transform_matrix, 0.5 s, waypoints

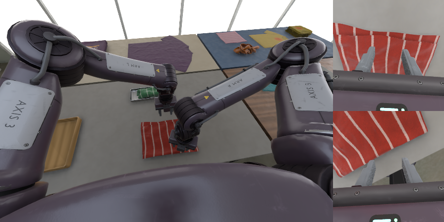R 272 -102 915, 0 0 -100, -42 -91 0, 52. L 472 -56 916, -1 0 -100, 2 -100 0, 52. Base. Head -8 56. Camera 127 -12 1461, 55 -8 -83, -14 -99 0
right matrix: 0.906 -0.423 -0.002 0.272 -0.423 -0.906 -0.002 -0.102 -0.001 0.003 -1.000 0.915; gripper: 0.052
left matrix: 1.000 0.017 -0.005 0.472 0.017 -1.000 0.002 -0.056 -0.005 -0.002 -1.000 0.916; gripper: 0.052
base: 0.000 0.000 0.000
head: -0.139 0.979

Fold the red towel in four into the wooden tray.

right matrix: 1.000 -0.012 -0.002 0.284 -0.012 -1.000 0.003 -0.055 -0.003 -0.003 -1.000 0.918
left matrix: 1.000 -0.009 0.002 0.476 -0.009 -1.000 0.002 -0.058 0.002 -0.002 -1.000 0.917
base: 0.000 0.000 -0.001
